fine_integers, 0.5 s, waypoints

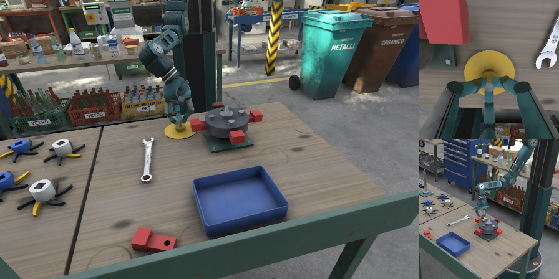R 481 12 50, -3 0 -100, -17 -99 1, 13, tips 0 -14 152, 13 7 152, -14 8 152. Base. Camera 1232 189 478, -82 -8 -57, -7 100 -3
48111,1212,5040,31267,-2685,-403,1272,0,-1390,15192,1250,722,15151,-1355,782,15168,0,0,0

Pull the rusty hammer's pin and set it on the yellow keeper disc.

48103,1212,5080,31268,-2683,-393,1631,0,-1515,15202,1432,869,15123,-1525,923,15123,0,0,0
